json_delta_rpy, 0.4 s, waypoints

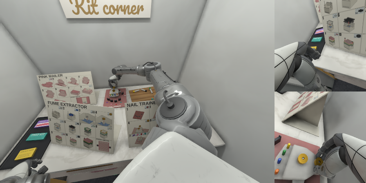R 747 -514 66, 0 0 -100, 91 42 0, 21, tips 16 32 134, 25 70 135, 7 70 135, -11 44 71. L 469 134 133, 0 0 -100, -100 0 0, 104, tips 9 10 133, 25 -112 135, 6 -113 135, -11 -113 131. Base. Head -53 41. Camera 107 -69 660, 45 -60 -66, -80 -61 0

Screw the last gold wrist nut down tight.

{"right": {"position": {"x": -0.1, "y": -1.0, "z": -0.3}, "rotation": {"roll": 0.1, "pitch": 0.2, "yaw": -13.4}, "grip": 0.05, "thumb": {"thumb_x": 0.2, "thumb_y": 8.8, "thumb_z": -2.4}, "index": {"index_x": -0.7, "index_y": -3.9, "index_z": -1.5}, "middle": {"middle_x": 0.0, "middle_y": -4.9, "middle_z": -1.4}, "ring": {"ring_x": 0.0, "ring_y": 0.0, "ring_z": -5.3}}, "head": {"pan": 0.1, "tilt": 0.0}}
